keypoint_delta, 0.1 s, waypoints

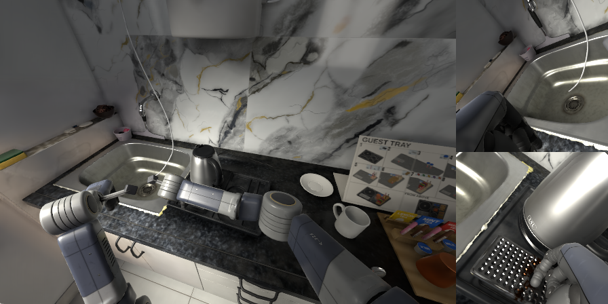R -161 580 410, -12 99 -6, 34 9 94, 11, tips 17 28 108, 19 63 109, 6 45 63, -10 43 56, -22 41 51. L -381 467 333, -12 97 22, 48 25 -84, 0, tips 21 -44 80, 17 -48 125, 6 -44 74, -10 -40 66, -22 -39 60. Base. Camera 1472, 0 61 80, 100 0 0

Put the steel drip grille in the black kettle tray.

R502505500504502511495500490t500507496i501488494m500499501r500500500l500500500 L502499500500500501499500501t501500500i500500500m500500500r500500500l500500500 B500500500
